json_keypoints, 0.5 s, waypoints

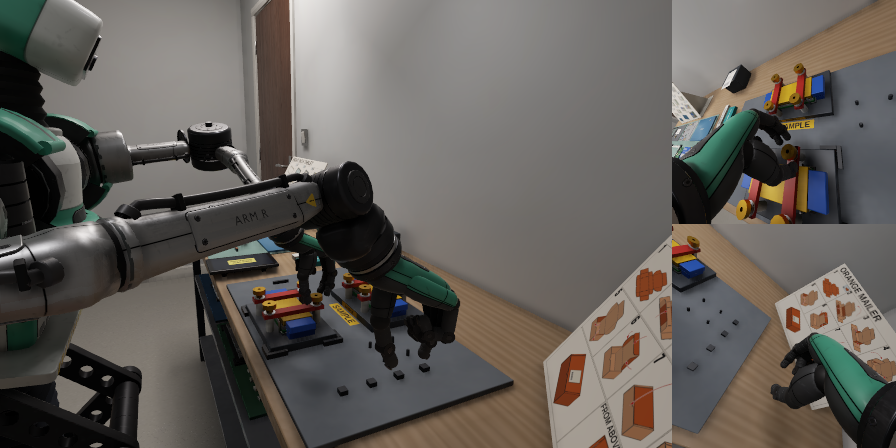R 464 -361 146, 2 0 -100, 100 1 2, 17, tips 15 24 124, 15 69 126, 6 44 74, -10 40 66, -21 39 60. L 480 -25 86, 2 0 -100, -86 -51 -2, 35, tips 15 -22 124, 24 -71 125, 6 -72 125, -10 -40 66, -21 -39 59. Base. Camera 213 -714 400, 40 89 -23, 91 -41 1
{"right": {"points": [462.4, -361.0, 265.8, 445.9, -361.1, 145.5, 482.9, -360.9, 146.1], "thumb": [15.2, 24.5, 124.5], "index": [15.0, 69.4, 125.6], "middle": [6.0, 43.5, 73.8], "ring": [-9.8, 40.2, 65.8], "little": [-21.3, 39.3, 59.6]}, "left": {"points": [477.6, -24.8, 206.4, 456.0, -38.6, 86.0, 503.3, -10.7, 86.8], "thumb": [15.1, -21.8, 124.4], "index": [23.8, -71.4, 125.0], "middle": [6.2, -72.0, 125.0], "ring": [-9.9, -40.2, 65.8], "little": [-21.5, -38.8, 59.2]}, "base": [0.0, 0.0, 0.000]}

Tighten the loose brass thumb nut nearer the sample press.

{"right": {"points": [462.3, -360.8, 266.2, 445.3, -361.0, 145.9, 483.1, -360.8, 146.5], "thumb": [15.7, 23.6, 124.5], "index": [15.6, 68.4, 125.5], "middle": [5.8, 43.9, 73.7], "ring": [-9.9, 40.7, 66.2], "little": [-20.7, 39.4, 58.9]}, "left": {"points": [477.4, -24.4, 201.3, 462.7, -34.2, 81.0, 496.3, -14.4, 81.6], "thumb": [15.2, -29.5, 124.4], "index": [23.8, -63.8, 125.1], "middle": [6.1, -62.5, 125.1], "ring": [-10.0, -40.2, 65.7], "little": [-21.0, -39.1, 59.3]}, "base": [0.0, 0.2, 0.000]}
